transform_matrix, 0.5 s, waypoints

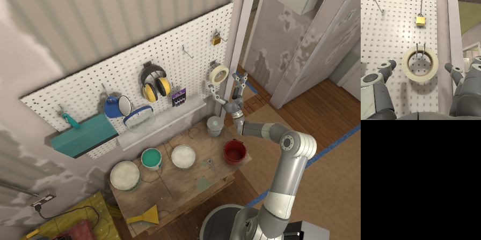R 432 -636 571, 63 -52 58, -63 -78 -1, 126, tips 0 -76 177, 30 123 158, 0 73 178, -30 121 160. Camera 317 129 1519, 23 -43 -87, -92 -38 -6
matrix: -0.458 -0.628 0.630 0.432 0.355 -0.778 -0.518 -0.636 0.815 -0.013 0.579 0.571; gripper: 0.126; thumb: 0.000 -0.076 0.177; index: 0.030 0.123 0.158; middle: 0.000 0.073 0.178; ring: -0.030 0.121 0.160

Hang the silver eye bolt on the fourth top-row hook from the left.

matrix: -0.455 -0.626 0.633 0.389 0.355 -0.780 -0.516 -0.603 0.817 -0.010 0.577 0.548; gripper: 0.125; thumb: 0.000 -0.075 0.177; index: 0.030 0.126 0.157; ring: -0.030 0.124 0.157
